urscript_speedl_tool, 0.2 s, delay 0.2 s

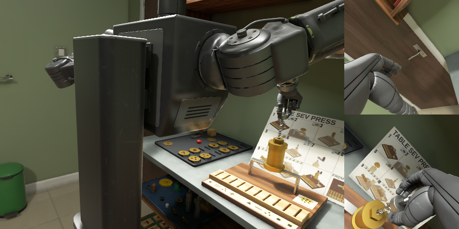R 400 176 785, -2 100 -1, 73 2 69, 33, tips 13 15 105, 20 61 106, 5 61 106, -9 35 50, -18 34 45. L -183 63 1203, 16 94 30, -44 34 -83, 81, tips 13 10 103, 18 -89 104, 3 -90 105, -11 -90 102, -24 -88 86. Base. Camera 1304, 1 24 97, 100 -6 0

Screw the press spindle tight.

speedl(in_tool([0.008, 0.001, -0.002, 0.01, -0.04, -1.77]), a=5) # right
rq_move(149) # right
set_thumb([0.000, 0.000, 0.000]) # right
set_index([0.000, 0.000, 0.000]) # right
set_middle([0.000, 0.000, 0.000]) # right
set_ring([0.000, 0.000, 0.005]) # right
set_little([0.000, 0.000, 0.000]) # right
speedl(in_tool([-0.005, 0.000, 0.002, 0.00, 0.00, 0.00]), a=5) # left
rq_move(0) # left
set_thumb([0.000, 0.000, 0.000]) # left
set_index([0.000, 0.000, 0.000]) # left
set_middle([0.000, 0.000, 0.000]) # left
set_ring([0.000, 0.000, 0.000]) # left
set_little([0.000, 0.000, 0.000]) # left
set_base([0.000, 0.000, 0.00])
